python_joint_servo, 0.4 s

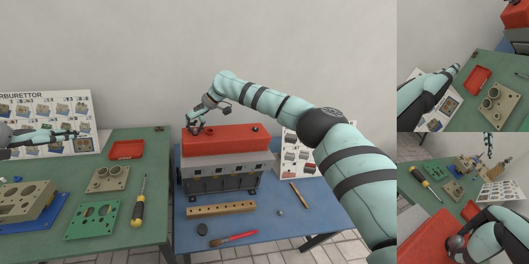R joints 90 38 -71 58 143 -80 -33, 590 -59 1044, 1 0 -100, 3 100 0, 11, tips 12 22 104, 12 55 106, 6 36 62. L joints 44 99 -24 124 106 -74 55, 438 325 1106, -1 1 -100, -98 21 1, 25, tips 46 -87 63, 22 -120 81, 4 -129 86. Torso joints 275. Base. Head -7 34. Camera 132 -10 1413, 77 -11 -63, -13 -99 1
right.servo_j([1.570, 0.672, -1.239, 1.020, 2.495, -1.404, -0.573])
right.gripper.move(0.011)
right.move_thumb(0.012, 0.022, 0.104)
right.move_index(0.012, 0.055, 0.106)
right.move_middle(0.006, 0.036, 0.062)
left.servo_j([0.761, 1.729, -0.427, 2.166, 1.856, -1.292, 0.963])
left.gripper.move(0.025)
left.move_thumb(0.046, -0.087, 0.063)
left.move_index(0.022, -0.120, 0.081)
left.move_middle(0.004, -0.129, 0.086)
torso.move(0.275)
base.move(0.000, 0.000, 0.000)
head.move(-0.127, 0.592)

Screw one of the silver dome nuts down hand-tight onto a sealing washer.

right.servo_j([1.680, 0.825, -1.480, 1.356, 2.140, -0.946, 0.028])
right.gripper.move(0.000)
right.move_thumb(0.014, 0.041, 0.098)
right.move_index(0.016, 0.035, 0.098)
right.move_middle(0.006, 0.036, 0.059)
left.servo_j([0.760, 1.733, -0.425, 2.167, 1.859, -1.290, 0.961])
left.gripper.move(0.024)
left.move_thumb(0.047, -0.087, 0.063)
